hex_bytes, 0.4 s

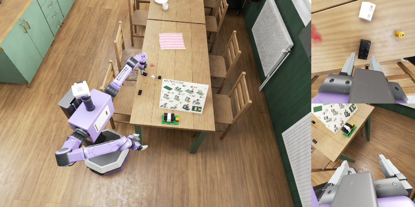R -48 1339 552, 51 76 40, 61 0 -79, 94. L -72 1634 1481, 0 100 0, -46 0 -89, 46. Base. Camera 2431, 3 84 55, 100 -4 0

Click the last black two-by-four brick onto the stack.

8008008008008008000007F980090280080080081F800800800
